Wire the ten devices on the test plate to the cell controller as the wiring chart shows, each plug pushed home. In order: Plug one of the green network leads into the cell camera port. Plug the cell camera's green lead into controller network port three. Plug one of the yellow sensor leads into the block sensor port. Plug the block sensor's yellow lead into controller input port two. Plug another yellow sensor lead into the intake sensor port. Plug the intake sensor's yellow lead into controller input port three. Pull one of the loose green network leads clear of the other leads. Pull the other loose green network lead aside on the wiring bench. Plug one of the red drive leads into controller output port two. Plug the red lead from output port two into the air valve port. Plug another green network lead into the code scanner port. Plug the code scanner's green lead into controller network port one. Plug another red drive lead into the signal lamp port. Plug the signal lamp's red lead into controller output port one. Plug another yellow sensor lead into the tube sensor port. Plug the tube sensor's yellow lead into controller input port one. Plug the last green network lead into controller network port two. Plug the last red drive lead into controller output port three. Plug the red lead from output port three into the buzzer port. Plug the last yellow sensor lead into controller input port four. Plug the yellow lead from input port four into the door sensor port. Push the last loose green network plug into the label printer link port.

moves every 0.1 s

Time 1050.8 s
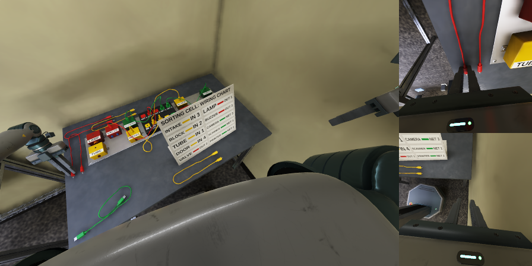C559 R621599317490597523591500540028e657565228 L329681291524588459586500550013e345582250 E481558

L501469503504498502500
L500458504509495505500
L501457503513493508500
L502460503516491510500
L503462505517491511500
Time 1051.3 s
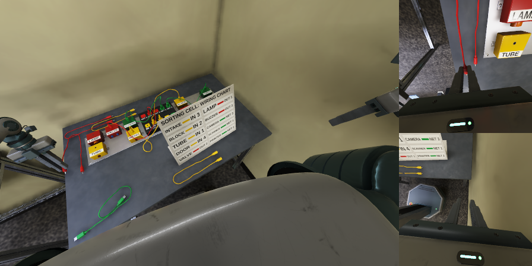C559 R621599317490597523591500540028e657565228 L329665293516596476582501557013e337571235 E481558

L502464508517490511500
L502465511517490512500
L503467514517490513500
L504468517516491514500
L505471520516491514500
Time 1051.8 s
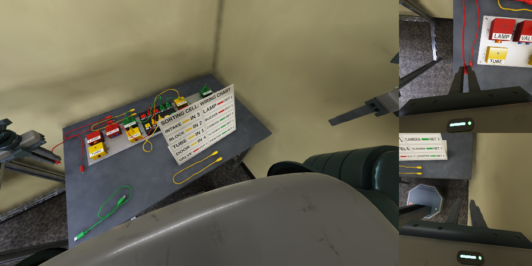C559 R621599317490597523591500540028e657565229 L330651299498600501573501569013e333563217 E481558

L506474524515491515500
L506478527515491515500
L506481530515491516500
L506486531514491516500
L507489533514491516500
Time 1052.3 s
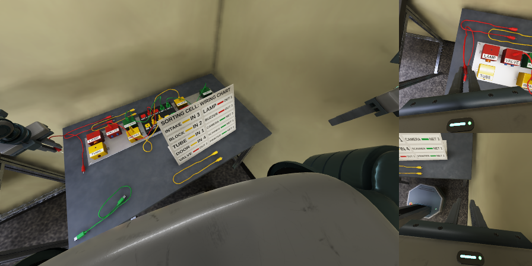C559 R621599317490597523591500540028e657565229 L332643311474594520563501578013e333561216 E481558

L508493534513491517500e503508528
L508496534513490518500
L508498535513490518500
L507500534512491518500
L507502534511491519500
